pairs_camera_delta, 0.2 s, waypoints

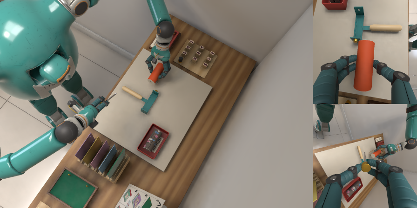R -212 5 1201, 33 -36 87, 56 -66 -49, 10, tips 0 -14 144, 12 14 146, -12 13 145. L 1 -148 1446, -16 68 71, -88 -42 20, 33, tips 0 25 145, 12 -25 146, -12 -25 146. Base. Camera 1412, 7 -32 -94

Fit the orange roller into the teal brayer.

R: position x=+0 y=+0 z=+0 rotation rx=+0.0 ry=+0.0 rz=-0.6 grip=-10 thumb thumb_x=+0 thumb_y=+24 thumb_z=-12 index index_x=+0 index_y=-25 index_z=-13 middle middle_x=+0 middle_y=-20 middle_z=-10 | L: position x=-38 y=+50 z=-31 rotation rx=-0.1 ry=+0.0 rz=+0.6 grip=-15 thumb thumb_x=+0 thumb_y=-18 thumb_z=-6 index index_x=+0 index_y=+15 index_z=-5 middle middle_x=+0 middle_y=+17 middle_z=-5 | base forward=+0 left=+0 turn_left=+0.0
